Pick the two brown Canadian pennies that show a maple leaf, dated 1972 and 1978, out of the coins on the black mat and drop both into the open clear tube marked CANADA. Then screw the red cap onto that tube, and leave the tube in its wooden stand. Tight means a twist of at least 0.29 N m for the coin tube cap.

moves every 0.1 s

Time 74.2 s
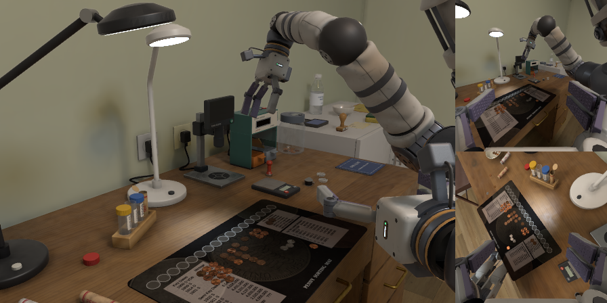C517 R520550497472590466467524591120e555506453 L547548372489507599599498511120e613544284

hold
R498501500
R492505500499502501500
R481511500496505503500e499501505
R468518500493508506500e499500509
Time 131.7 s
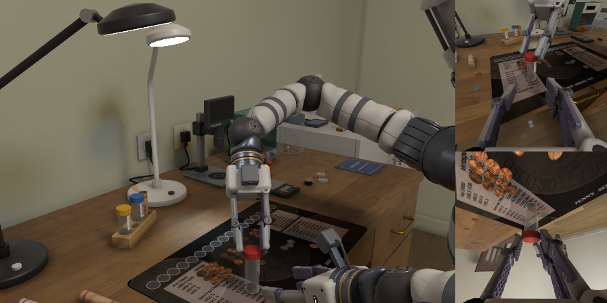C517 R512591417504571429600500505032e553539508 L525599393454547576586500552055e584541299

R500481500
R500483500
R500489500
hold
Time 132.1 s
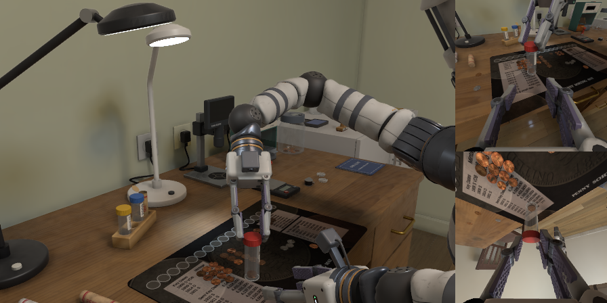C517 R512586417503571429600500505032e554536508 L525599393454547576586500552055e584541299

hold
hold
R492499508500503500500
R482497517500507500500
R471496526500511500500e506512511
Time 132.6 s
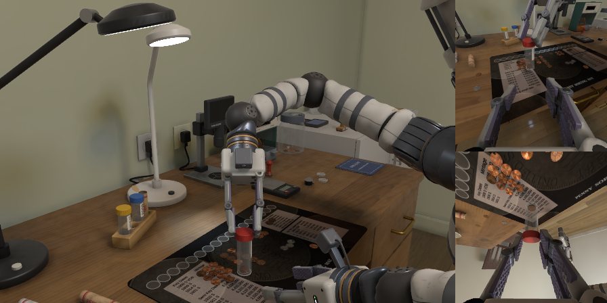C517 R507585421499571429600500499032e555537510 L525599393454547576586500552055e584541299

R464495533500515500500
R461496537500517500500
R460494537500517500500
R460495537501517500500
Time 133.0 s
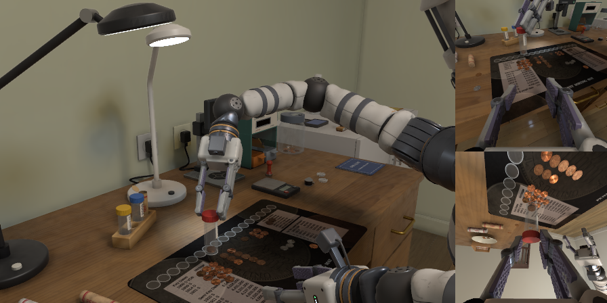C517 R491583436483570431597499476032e557540513 L525599393454547576586500552055e584541299

R460497538501517501500
R460498538501517501500
R460498538500517500500
R459499538500517500500
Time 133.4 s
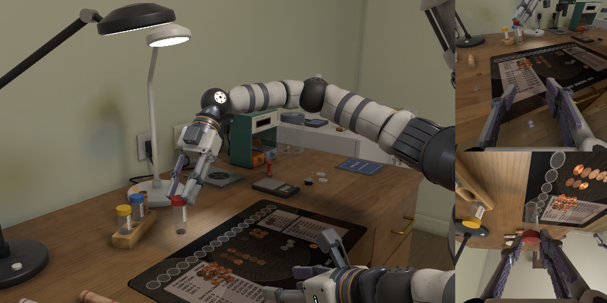C517 R474582452468570437589499454032e556541513 L525599393454547576586500552055e584541299

R459499537501517501500
R460500535501516501500
R461500531501514501500
R465501521501509501500
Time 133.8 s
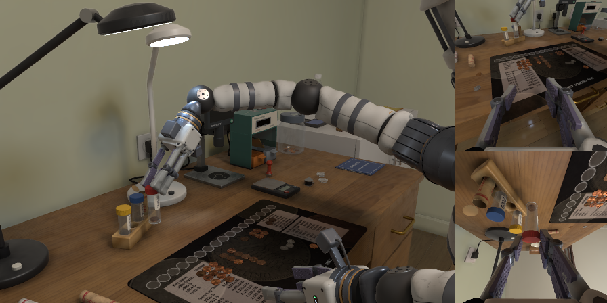C517 R458582466456571445578499437032e552541508 L525599393454547576586500552055e584541299

R468502513
R470502508
R473503505
R482507502
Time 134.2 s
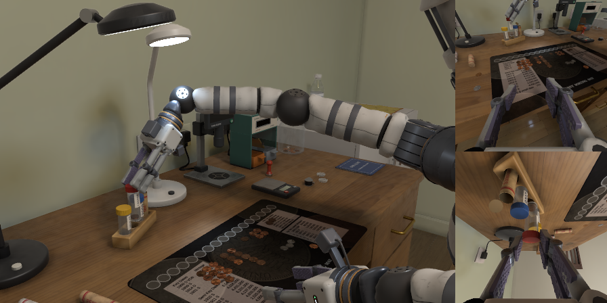C517 R447583469455571446577500436032e541545495 L525599393454547576586500552055e584541299

R492509500
R497506500
hold
hold
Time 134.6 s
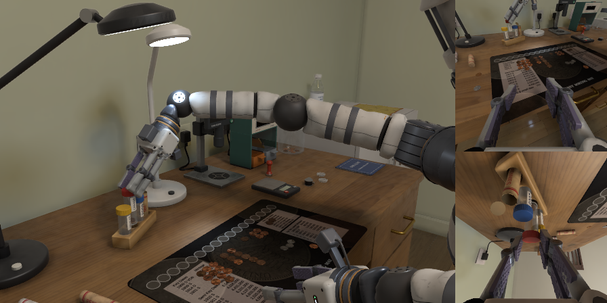C517 R446585469454571446577500436032e539547491 L525599393454547576586500552055e584541299

hold
hold
R501502499
R501503499e501504504
R500506500e500508503
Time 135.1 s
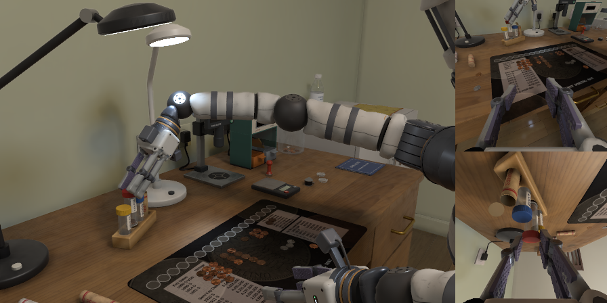C517 R446586469454571446577500436032e539548492 L525599393454547576586500552055e584541299

R500508500
R500506500
hold
hold
hold
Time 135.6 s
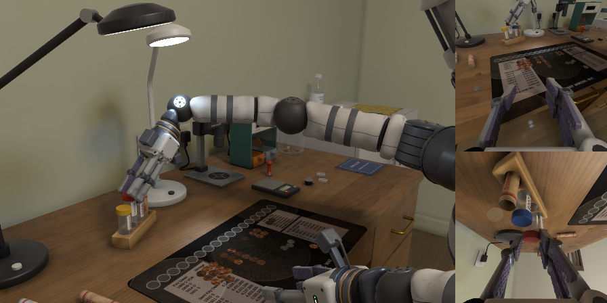C517 R446588469454571446577500436032e539550493 L525599393454547576586500552055e584541299

R500506500
R500512500
R500513500
R501509500
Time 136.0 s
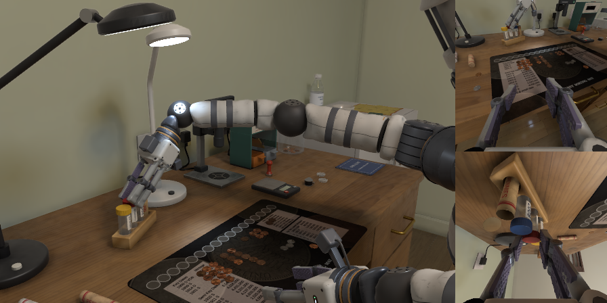C517 R446592469454571446577500436032e540551494 L525599393454547576586500552055e584541299

hold
R500501500
hold
hold
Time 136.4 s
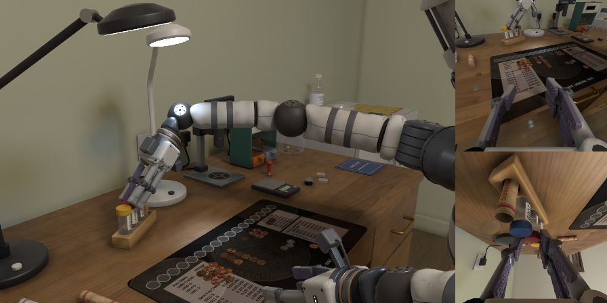C517 R446592469454571446577500436032e540552494 L525599393454547576586500552055e584541299

hold
R500500500500500500510
R500500500500500500509
hold
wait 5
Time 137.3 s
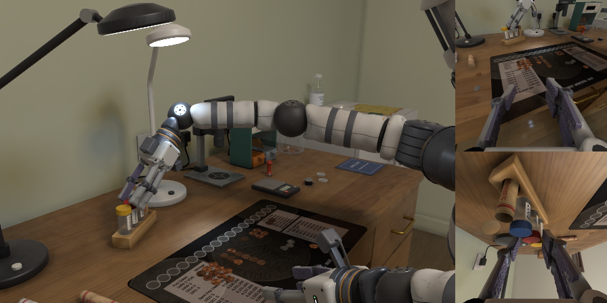C517 R446592469454571446577500436041e540552494 L525599393454547576586500552055e584541299

R500497500
R500491500
R501483500
R502478500
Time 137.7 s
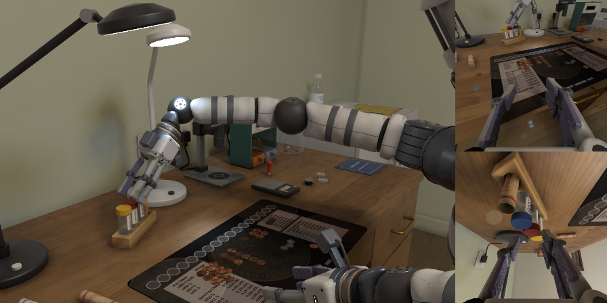C517 R446587469454571446577500436041e540550494 L525599393454547576586500552055e584541299

R510479499
R523484497
R535489496
R545493495
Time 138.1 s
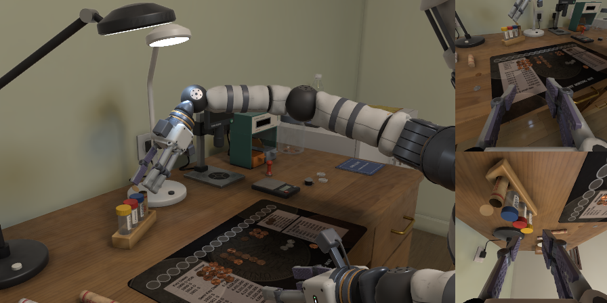C517 R454582468454571447576501435041e548545505 L525599393454547576586500552055e584541299

R550495493
R544497494
R533498495
R518499497
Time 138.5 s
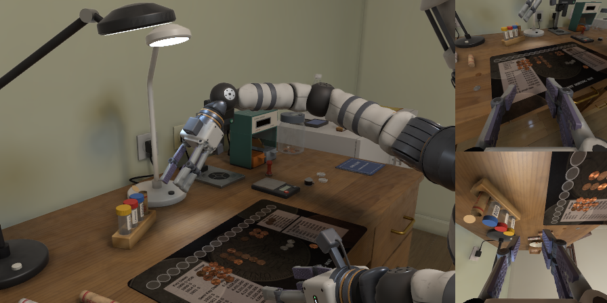C517 R472580466453570447576501435041e562544519 L525599393454547576586500552055e584541299

hold
hold
hold
hold
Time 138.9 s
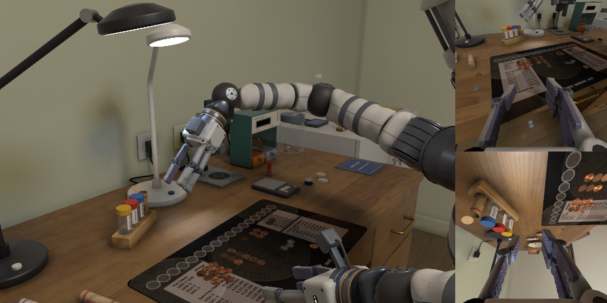C517 R474580466454571446577501436041e563545520 L525599393454547576586500552055e584541299

hold
hold
hold
hold
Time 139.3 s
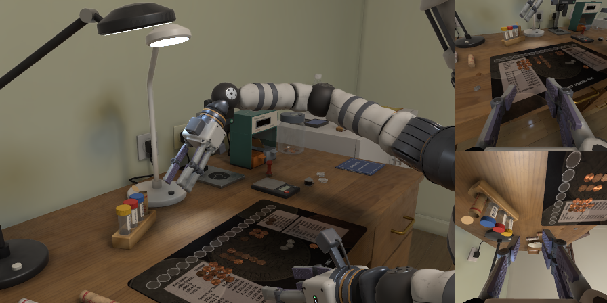C517 R474580466454571446577500436041e563545520 L525599393454547576586500552055e584541299

hold
hold
hold
hold
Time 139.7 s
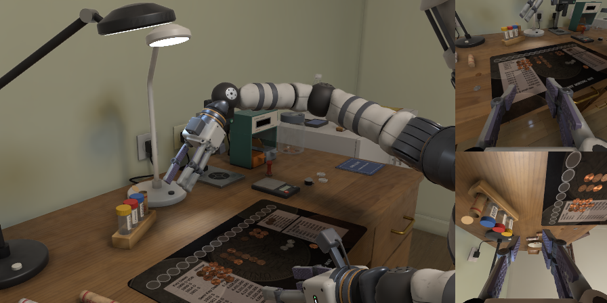C517 R474580466454571446577500436041e563545520 L525599393454547576586500552055e584541299

done
